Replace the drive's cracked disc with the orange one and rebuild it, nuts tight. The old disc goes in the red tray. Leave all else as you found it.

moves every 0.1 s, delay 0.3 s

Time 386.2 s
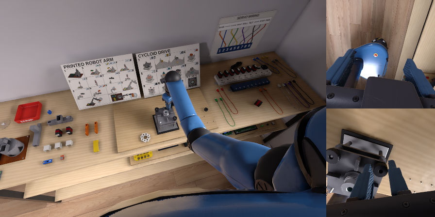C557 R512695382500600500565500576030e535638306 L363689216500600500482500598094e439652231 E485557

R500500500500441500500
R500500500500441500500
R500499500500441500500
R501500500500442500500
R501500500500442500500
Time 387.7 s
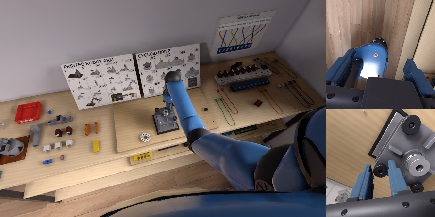C557 R512696382500600500453500412030e535638306 L363689216500600500482500598094e439652231 E485557

R500500500500446500470
R500500500500467500500
R500500500500488500500
hold
R500500500500504500500
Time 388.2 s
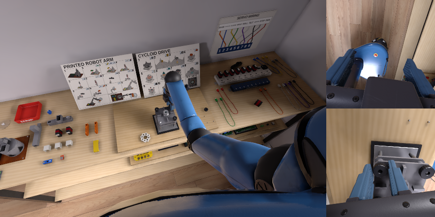C557 R512695382500600500557500418030e535638306 L363689216500600500482500598094e439652231 E485557

R500500500500525500500
R500500500500548500500
R500500500500557500500
R500500500500558500500
R501500500500559500500
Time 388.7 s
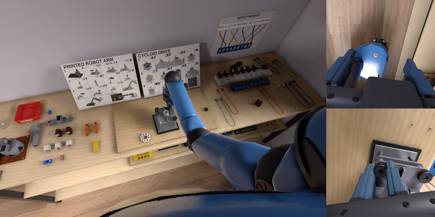C557 R512695382500600500553500415023e535638306 L363689216500600500482500598094e439652231 E485557

R501500500500559500500
R500500500500559500500
R500500499500559500500
R500500499500558500500
R500500499500558500500
